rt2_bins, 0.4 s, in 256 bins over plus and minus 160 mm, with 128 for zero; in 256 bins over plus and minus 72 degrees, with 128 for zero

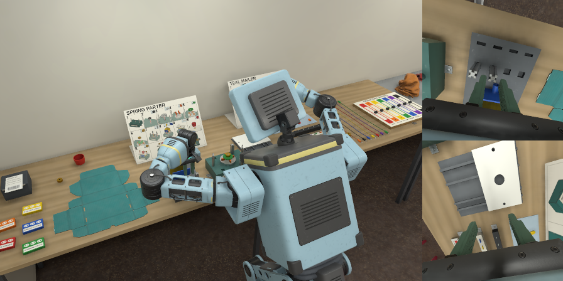R 615 -225 979, -1 0 -100, 100 -2 -1, 60. L 448 317 896, -1 1 -100, 1 100 1, 25. Base. Camera -766 738 2002, 74 -33 -58, -42 -91 -1

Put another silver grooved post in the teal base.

0 128 128 128 128 128 128 116 127 128 119 128 128 128 197 128 128 128
